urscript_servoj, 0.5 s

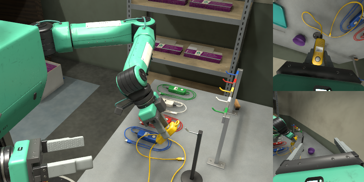R joints 29 63 -4 136 -113 43 -6, 533 -243 410, 78 62 -7, 58 -69 43, 110. L joints 92 33 -91 113 -122 86 -88, 622 100 194, 55 4 -83, -17 98 -6, 34. Torso joints 602. Camera 758 -552 805, -28 77 -57, 94 35 1
servoj([0.5077, 1.0921, -0.0765, 2.3758, -1.9759, 0.7466, -0.0976]) # right
rq_move(0) # right
servoj([1.6009, 0.5780, -1.5854, 1.9648, -2.1330, 1.5054, -1.5378]) # left
rq_move(177) # left
set_torso([0.602])

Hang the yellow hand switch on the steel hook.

servoj([1.6118, 0.5777, -1.5999, 1.9524, -2.1316, 1.4856, -1.6320]) # left
rq_move(255) # left
